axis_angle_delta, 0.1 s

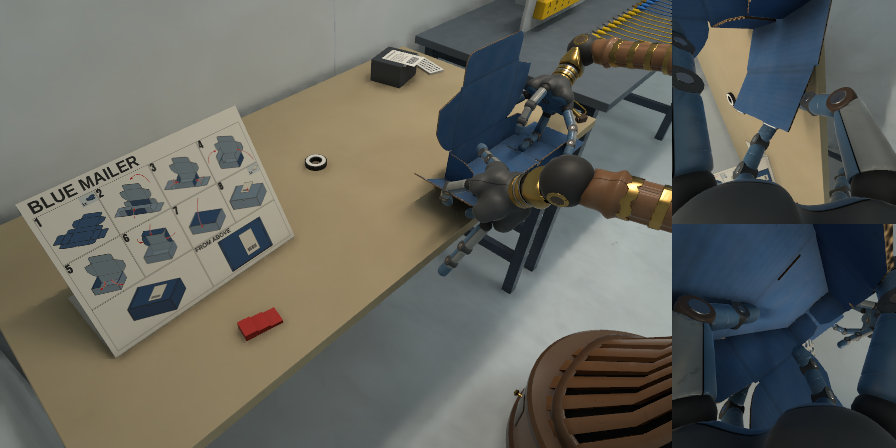R 583 -104 61, -1 84 -54, 1 54 84, 65, tips 0 -55 176, 123 -1 171, 0 30 179, -69 -1 178. L 517 258 79, 69 -16 -70, -65 -57 -50, 39, tips 0 31 181, 137 0 165, 0 -27 179, -146 0 157. Base. Camera 129 984 748, 54 -51 -68, -69 -72 -1

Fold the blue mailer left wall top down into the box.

right position: -0.3 0.2 -0.7; rotation: 0.73 0.23 0.65 0.7; gripper: 8.9; thumb: 0.0 -2.4 0.3; index: -0.2 -0.1 0.1; middle: 0.0 0.0 0.0; ring: 1.0 0.0 -0.1
left position: 0.2 -1.1 0.5; rotation: 0.55 -0.14 -0.83 9.1; gripper: 4.0; thumb: 0.0 0.1 0.1; index: 0.5 0.0 -0.5; middle: 0.0 -0.1 0.0; ring: 0.0 0.0 0.0
base: 0.0 0.0 0.0
